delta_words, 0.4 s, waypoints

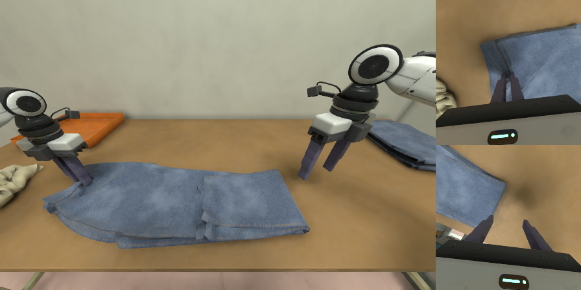R 276 290 292, 0 100 0, 94 0 35, 84. L -441 367 321, 0 100 0, 100 0 0, 12. Base. Head 0 35. Camera 1202, 0 57 82, 100 0 0

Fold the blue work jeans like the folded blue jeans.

R right 0 L right 26 up 61 near 3 tipaway 0 close 5 B500500500
